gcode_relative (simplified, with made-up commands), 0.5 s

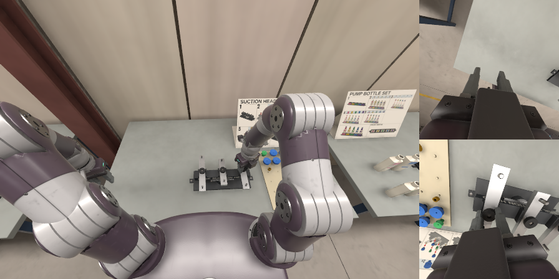R 364 -183 120, 0 0 -100, -41 91 0, 28. L 297 414 189, -1 0 -100, 30 -96 0, 40. Base. Camera 17 -2 783, 63 -3 -78, -5 -100 0

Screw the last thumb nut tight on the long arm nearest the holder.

T1 G91 G1 X0.0 Y-0.7 Z-0.6 A0.3 B0.1 C-0.6 S43.2
T2 G91 G1 X0.3 Y-0.6 Z0.2
